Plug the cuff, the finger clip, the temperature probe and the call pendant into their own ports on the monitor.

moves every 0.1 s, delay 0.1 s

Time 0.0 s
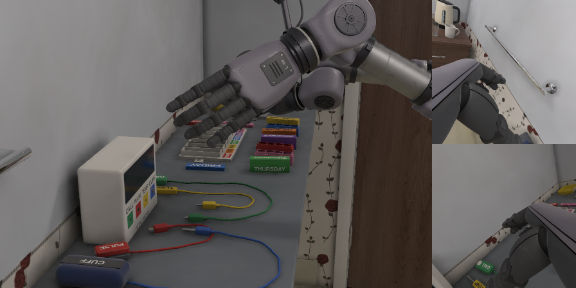C517 R510584579416552488477485596096t515488623i526605624m505606625r484606622l460602603e638555558 L494544447425554539542493591096t515512623i526395624m505394625r484394622l460398603e612555460

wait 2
Lr501511501l500502501
Lr504542494l505524507
Lr505563467l511553495
Lr503549448l512559467
Lr501520458l507536454
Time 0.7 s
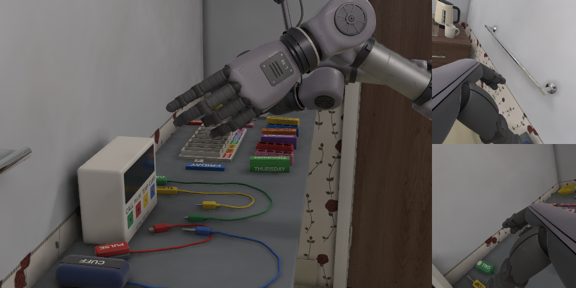C517 R510584579416552488477485596096t515488623i526605624m505606625r484606622l460602603e638555558 L494544447425554539542493591096t515512623i526395624m505394625r489458590l472453596e612555460

Lr500503480l501509467
Lr500501493l499498486
Lr500500495l500499494
R499497500 L505510495500498497500t500496501i500503501m500504500
R497494501501500501500 L514526488501494492500t500493501i499507501m500507500
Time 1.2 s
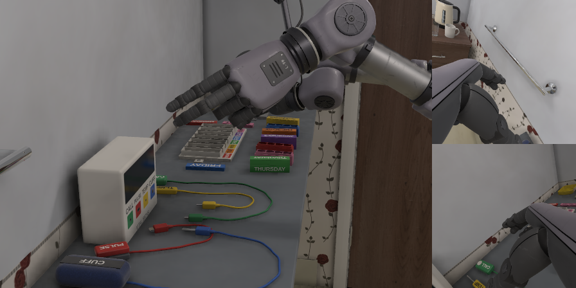C517 R510584579416552488477485596096t515488623i526605624m505606625r484606622l460602603e638555558 L494544447425554539541493591096t515512623i526395624m505394625r489460567l473462561e612555460

R496491502501500502500 L521537482501491489500t500491501i499510501m500510500
R496490502501500503500 L525540479500490488500t500490500i499510500m500510500
R496489502 L526538478499490488500t500490500i499509500m500511500
R496489501501500503500 L528537477499489488500t500489500i499510500m500511500
R496489502 L530534476499488489500t500489500i499510500m500511500
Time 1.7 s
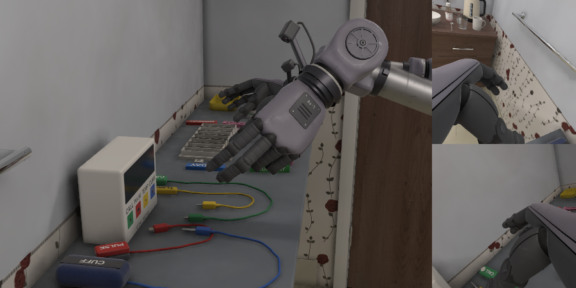C517 R508579580414549489477482596096t515488623i526605624m505606625r484606622l460602603e637555559 L507564436432569526522485596069t515495624i524412626m505412625r489460566l473462560e623554451

R496490502501500502500 L531532476498488490500t500489500i499510500m500511500
R497490501501500502500 L531529476497489490500t500489500i499510500m500510500
R497490501501500503500 L533528474496488490500t500490500i499510500m500511500
R497490501501500503500 L534524473495488491500t500491500i499506500m500505500
R496489502 L535522473495488492500t500498500i499506500m500505500
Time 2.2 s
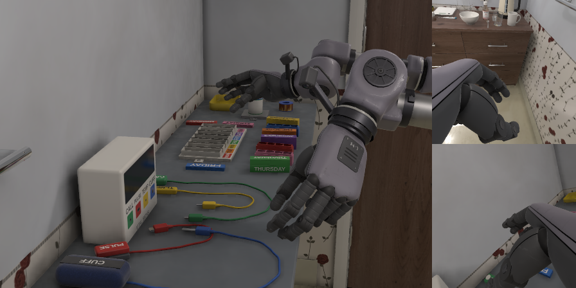C517 R506574580412546489478480595096t515488623i526605624m505606625r484606622l460602603e636556560 L522578424440579511502488599039t515480624i523426626m505427625r489460566l473462560e631551443

R496489502501499502500 L536520472494488493500t500497500
R497490501501499502500 L538518471493488493500t500495499i500505499m500504499l500500499
R497490501501500503500 L539515471492488494500t501480495i499510497m500510497r500500497l500500497
R497489501 L538512471492488495500t500499500i500499500m500500501r500500501l500501500
R497491501501500502500 L529508478493491496500m500497501r500500501l500500501
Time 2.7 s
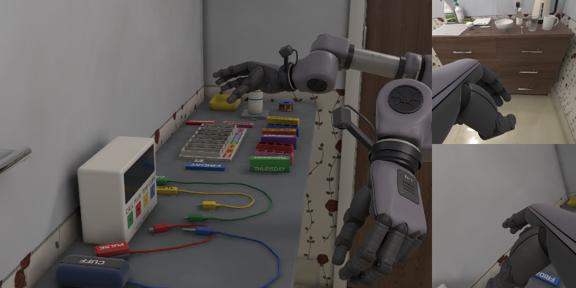C517 R504568581410542489478478595096t515488623i526605624m505606625r484606622l460602603e635556561 L542588408450586490480500598016t516467622i522436624m505436624r489460565l473462558e641545434

L514504489
hold
hold
Lt500501500
hold
B500499499
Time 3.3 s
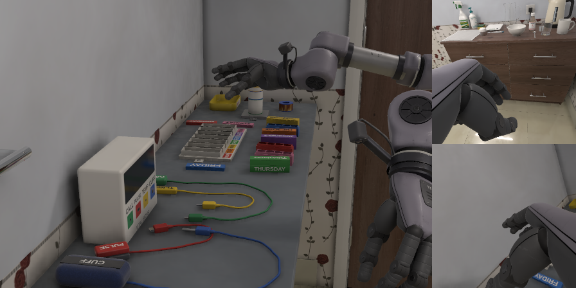C517 R504567581410542490478477595096t515488623i526605624m505606625r484606622l460602603e635556561 L548589404453586483475505597030t515475624i522431626m505431625r489460566l473462560e644543430

B502495496
B505486490
B509475483
R500499503500500500500 B512465476
B515457470
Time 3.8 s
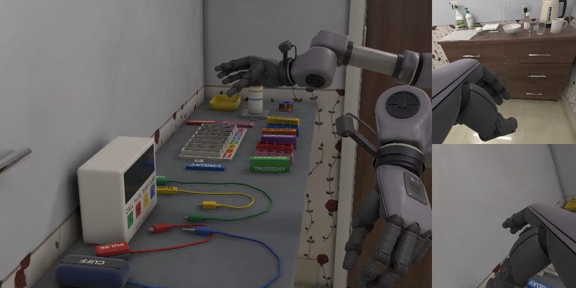C517 R506567592409541493482477595096t515488623i526605624m505606625r484606622l460602603e636556566 L543589413452587485478505597030t515476624i522431626m505431625r489460566l473462560e642543435

B517449465
B518443461
B520438457
R500500500 B521433453
B522431452
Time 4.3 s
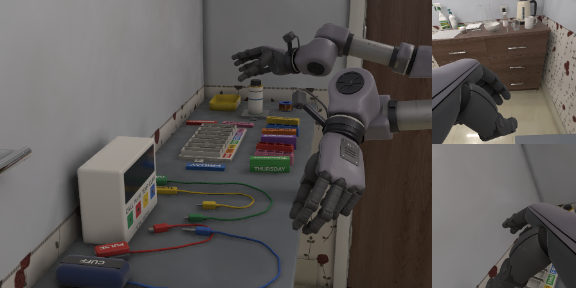C517 R516567636409542505495477597096t515488623i526605624m505606625r484606622l460602603e641556591 L529589454451587491491505599030t515476624i522431626m505431625r489460566l473462560e630543460

B522430452
B522432453
B521434454
B519440458
B518443461
